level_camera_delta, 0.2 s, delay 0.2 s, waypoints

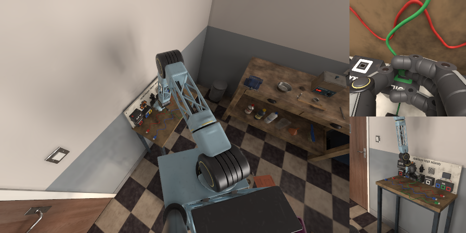R -173 1078 789, -30 83 46, -59 22 -78, 11, tips 0 -30 180, 30 -16 151, 0 4 171, -30 -20 144. Base. Head -13 58. Camera 1140, 0 85 52, 100 0 0

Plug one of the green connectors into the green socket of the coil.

R492500504500501500489t500516496i500500500m500487493r500500501 B500500500
